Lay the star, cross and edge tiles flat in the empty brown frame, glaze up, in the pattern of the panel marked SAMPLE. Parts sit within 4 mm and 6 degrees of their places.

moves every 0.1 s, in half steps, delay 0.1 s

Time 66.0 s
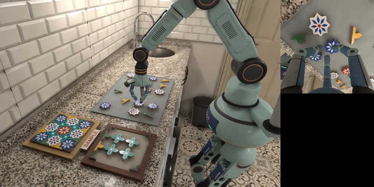C530 R505631469500600499480501598030t500477647i520512646m480511647e563506458

R551502595
R552502597
R553502594501502497500
R551502595
R551502595500502500500
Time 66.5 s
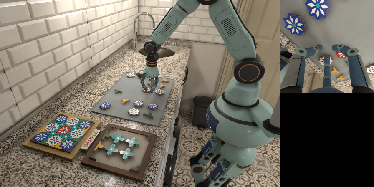C530 R520631495501600499481501598030t500477647i520512646m480511647e569503470

R552502597
R552504597
R551506595
R551506595502502499500
R552506597
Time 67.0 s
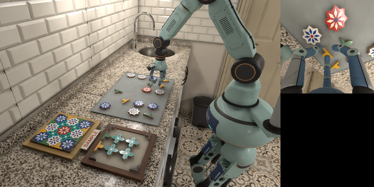C530 R534633521500600499482501598030t500477647i520512646m480511647e575503483

R547506588
R540508576502502499500
R533506560
R523506540
R511506519
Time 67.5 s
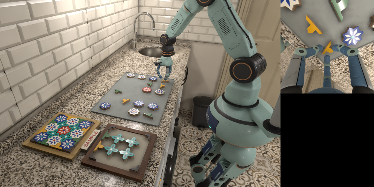C530 R545634541500600499484501599030t500477647i520512646m480511647e579507495

R502506508
R498504501
hold
hold
hold
hold
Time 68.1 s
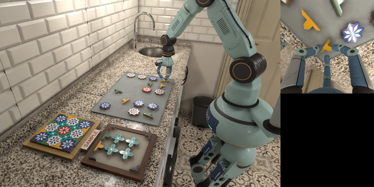C530 R546635542501600500484500599030t500477647i520512646m480511647e579508496

R501510497
R501518495
R501524495
R501522497
R499514498
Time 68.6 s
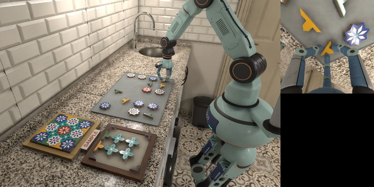C530 R546639541501600500484500599030t500477647i520512646m480511647e578509497

hold
R500500500
hold
Rt500506499i496497500m506497499
hold
Rt500505500i496497500
